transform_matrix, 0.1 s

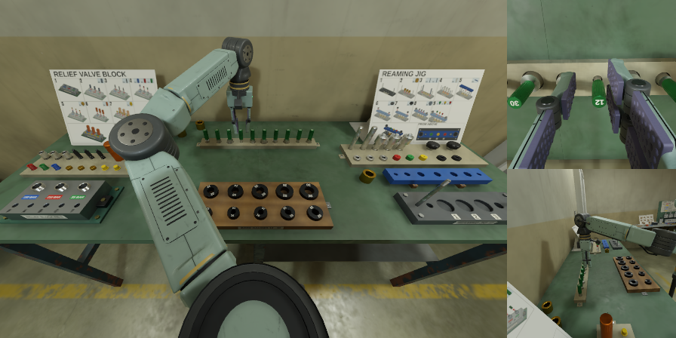R 811 46 114, -1 0 -100, 2 100 0, 30. Base. Head 0 46. Camera 237 0 476, 69 0 -72, 0 -100 0
matrix: -1.000 0.019 -0.007 0.811 0.019 1.000 -0.002 0.046 0.007 -0.002 -1.000 0.114; gripper: 0.030
base: 0.000 0.000 0.000
head: 0.001 0.804

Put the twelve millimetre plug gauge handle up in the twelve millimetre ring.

matrix: -1.000 0.002 0.002 0.839 0.002 1.000 -0.001 0.052 -0.002 -0.001 -1.000 0.110
